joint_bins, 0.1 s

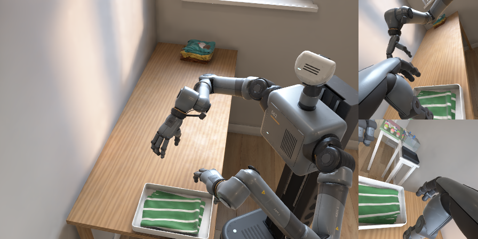R joints 36 64 -23 131 59 -75 34, 550 -155 255, 11 5 -99, 89 45 12, 79, tips 17 -1 124, 28 95 125, 6 94 125, -17 95 121. L joints 37 49 -11 121 101 -85 -28, 484 93 263, 2 -22 -97, -2 97 -22, 79, tips 17 1 124, 28 -95 125, 6 -94 125, -17 -95 121. Torso joints 676. Base. Camera 853 693 1208, -28 -69 -66, -93 37 1

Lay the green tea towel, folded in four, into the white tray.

112 135 141 139 125 131 135 244 128 124 128 129 132 128 128 132 128 127 131 128 123 131 132 134 126 131 135 240 128 132 128 129 125 128 128 124 128 128 124 128 128 128 128 128
